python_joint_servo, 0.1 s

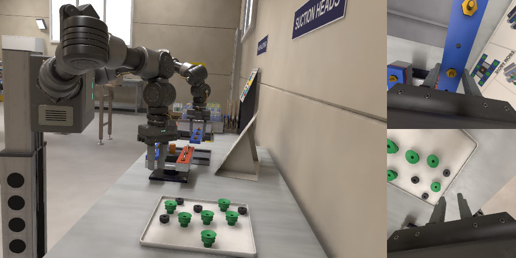R joints 137 66 -137 125 -78 13 20, 389 -450 167, 0 0 -100, -84 -55 0, 27. L joints 108 8 -117 72 -72 24 49, 613 130 149, 0 0 -100, 97 -24 0, 48. Torso joints 699. Base. Camera 328 -1397 450, 17 97 -18, 98 -16 7
right.servo_j([2.393, 1.146, -2.387, 2.183, -1.359, 0.225, 0.350])
right.gripper.move(0.027)
left.servo_j([1.881, 0.141, -2.043, 1.252, -1.263, 0.424, 0.857])
left.gripper.move(0.048)
torso.move(0.699)
base.move(0.000, 0.000, 0.000)

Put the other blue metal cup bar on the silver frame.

right.servo_j([2.393, 1.150, -2.388, 2.186, -1.359, 0.222, 0.349])
left.servo_j([1.901, 0.055, -2.030, 1.308, -1.230, 0.434, 1.002])
left.gripper.move(0.038)
